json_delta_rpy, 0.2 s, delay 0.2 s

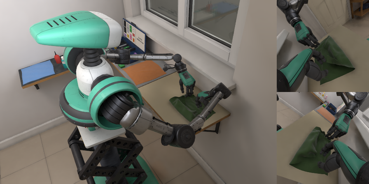R 535 -113 59, -3 1 -100, 5 100 1, 25, tips 15 27 124, 23 67 125, 6 68 125, -10 40 66, -21 39 59. L 533 40 58, -2 0 -100, -5 100 0, 26, tips 15 -26 124, 24 -68 125, 6 -68 125, -10 -40 66, -22 -39 58. Base. Camera -101 -771 956, 29 71 -65, 88 -45 -10

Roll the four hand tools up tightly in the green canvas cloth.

{"right": {"position": {"x": 19.5, "y": -0.1, "z": -9.5}, "rotation": {"roll": 0.2, "pitch": -3.1, "yaw": -1.3}, "grip": 0.41, "middle": {"middle_x": 0.0, "middle_y": 1.0, "middle_z": 0.0}}, "left": {"position": {"x": 19.9, "y": 0.2, "z": -9.0}, "rotation": {"roll": -0.1, "pitch": -2.9, "yaw": 1.3}, "grip": 0.42, "thumb": {"thumb_x": 0.0, "thumb_y": 1.4, "thumb_z": 0.0}, "index": {"index_x": 0.1, "index_y": -1.1, "index_z": 0.0}, "middle": {"middle_x": 0.0, "middle_y": -1.2, "middle_z": 0.0}}}
